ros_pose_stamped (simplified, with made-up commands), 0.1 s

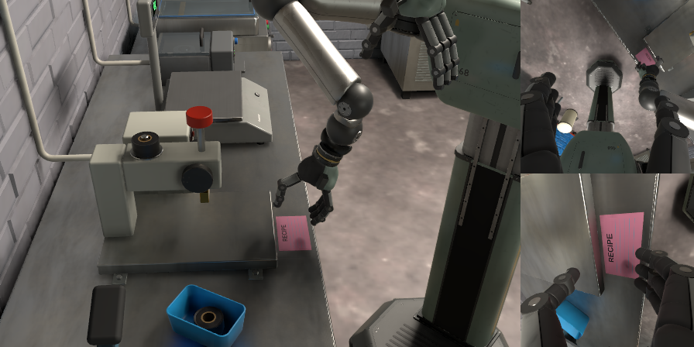R 453 -250 52, 29 -29 -91, -64 65 -41, 75, tips 0 -47 145, 23 45 146, 0 46 147, -23 45 146. L 486 -11 500, 0 0 -100, 0 -100 0, 126, tips 0 76 145, 23 -74 147, 0 -74 147, -23 -74 147. Camera 1307 421 902, -60 -56 -57, -68 74 -1
right_pose: {position: {x: 0.4532, y: -0.2504, z: 0.0523}, orientation: {x: -0.372, y: 0.905, z: -0.192, w: 0.081}}
right_gripper: {position: 0.0753}
right_thumb: {thumb_x: 0.0000, thumb_y: -0.0471, thumb_z: 0.1447}
right_index: {index_x: 0.0230, index_y: 0.0449, index_z: 0.1464}
right_middle: {middle_x: 0.0000, middle_y: 0.0459, middle_z: 0.1466}
right_ring: {ring_x: -0.0230, ring_y: 0.0452, ring_z: 0.1463}
left_pose: {position: {x: 0.4859, y: -0.0109, z: 0.5000}, orientation: {x: -1.000, y: 0.000, z: 0.001, w: 0.001}}
left_gripper: {position: 0.1261}
left_thumb: {thumb_x: 0.0000, thumb_y: 0.0757, thumb_z: 0.1449}
left_index: {index_x: 0.0230, index_y: -0.0741, index_z: 0.1465}
left_middle: {middle_x: 0.0000, middle_y: -0.0741, middle_z: 0.1465}
left_ring: {ring_x: -0.0230, ring_y: -0.0741, ring_z: 0.1465}

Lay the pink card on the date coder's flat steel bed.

right_pose: {position: {x: 0.4570, y: -0.2543, z: 0.0503}, orientation: {x: -0.372, y: 0.905, z: -0.192, w: 0.081}}
right_gripper: {position: 0.0759}
right_thumb: {thumb_x: 0.0000, thumb_y: -0.0478, thumb_z: 0.1444}
right_index: {index_x: 0.0230, index_y: 0.0461, index_z: 0.1463}
right_middle: {middle_x: 0.0000, middle_y: 0.0458, middle_z: 0.1467}
right_ring: {ring_x: -0.0230, ring_y: 0.0456, ring_z: 0.1463}
left_pose: {position: {x: 0.4859, y: -0.0110, z: 0.5000}, orientation: {x: -1.000, y: 0.000, z: 0.001, w: 0.001}}
